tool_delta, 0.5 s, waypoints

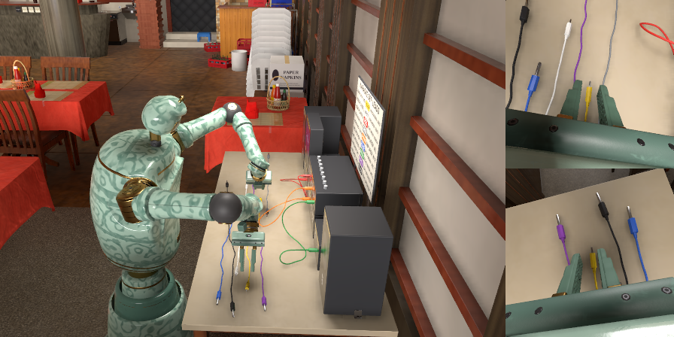R -17 939 1190, -3 79 -61, -100 -1 4, 24. L 30 933 1765, 3 79 61, 100 0 -5, 24. Base. Camera 1013, 0 43 90, 100 0 0

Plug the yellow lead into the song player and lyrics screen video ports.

R495504512497501504500 L490499513500500500500 B500500500
